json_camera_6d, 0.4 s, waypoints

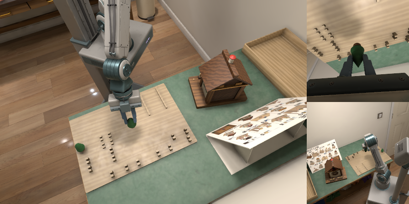R -90 70 732, 11 78 61, 99 -16 2, 24. Base. Camera 841, -6 -49 -87
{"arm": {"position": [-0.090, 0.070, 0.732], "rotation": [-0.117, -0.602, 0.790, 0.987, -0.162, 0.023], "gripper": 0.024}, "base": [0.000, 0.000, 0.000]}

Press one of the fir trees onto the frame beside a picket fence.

{"arm": {"position": [-0.009, -0.054, 0.755], "rotation": [-0.115, -0.604, 0.789, 0.986, -0.167, 0.016], "gripper": 0.000}, "base": [0.000, 0.000, 0.000]}
